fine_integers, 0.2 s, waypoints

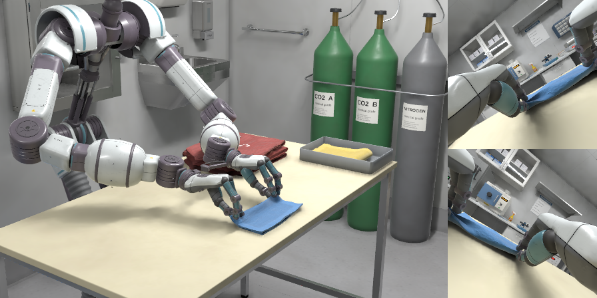R 890 -298 37, 67 -1 -74, 74 0 67, 0, tips 22 44 154, 31 63 155, 6 64 154. L 888 -96 38, 67 -1 -74, -74 1 -67, 0, tips 22 -46 154, 29 -67 156, 6 -64 155. Base. Camera 1875 -1728 764, -56 78 -29, 81 58 0
88963,-29804,3708,17922,17923,6822,0,2161,4389,15421,3079,6339,15504,598,6352,15443,88795,-9621,3832,-17854,18062,-6907,0,2212,-4568,15351,2946,-6708,15588,592,-6379,15463,0,0,0

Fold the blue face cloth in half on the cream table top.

86910,-29958,3561,17920,17931,6814,0,2324,6672,14653,2943,5165,15004,644,5791,15152,86706,-9775,3653,-17862,18070,-6894,0,2346,-6418,14731,2884,-5110,14969,612,-5849,15165,2,2,0
